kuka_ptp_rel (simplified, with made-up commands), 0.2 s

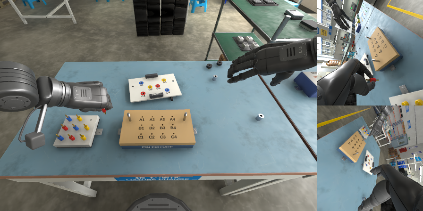R joints 96 77 -66 118 107 -67 -47, 448 -270 1004, 41 -7 -91, 16 99 0, 96, tips 15 -12 123, 21 106 124, 4 106 125, -13 107 122, -28 104 102. L joints 110 71 -99 134 81 -47 -18, 417 180 914, 41 9 -91, -21 98 0, 0, tips 15 -36 124, 16 -58 125, 7 -44 65, -9 -41 58, -21 -40 52. Torso joints 203. Base. Head 0 44. Camera 140 0 1281, 62 0 -79, 0 -100 0

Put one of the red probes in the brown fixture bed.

L: PTP_REL {A1 2.74, A2 -8.04, A3 0.41, A4 -0.52, A5 1.37, A6 -0.25, A7 3.24}
L: GRIP(0.1)
L: SET_middle({middle_x 0.1, middle_y -1.1, middle_z -1.4})
L: SET_ring({ring_x -1.0, ring_y -0.7, ring_z -0.7})
